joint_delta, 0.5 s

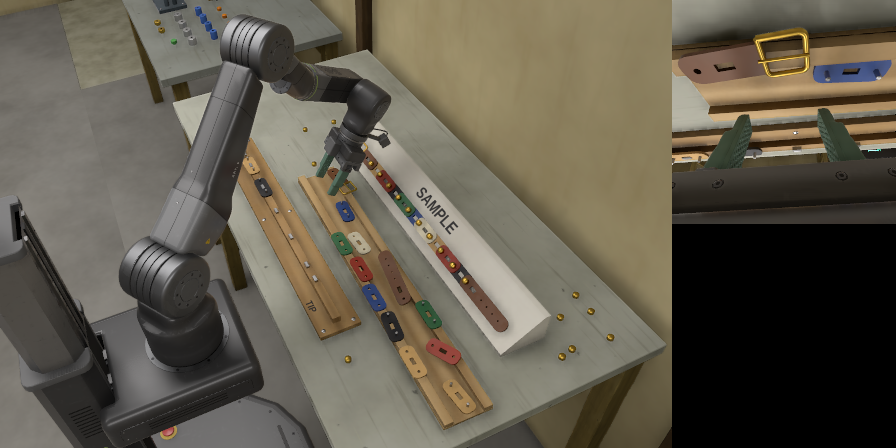R joints -32 55 66 17 86 28, 483 271 56, -52 2 -85, -2 -100 -1, 64. Torso joints 477. Base. Camera 83 -791 1020, 26 67 -70, 91 -41 -5

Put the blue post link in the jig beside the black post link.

R503508501497498495500 B500500500
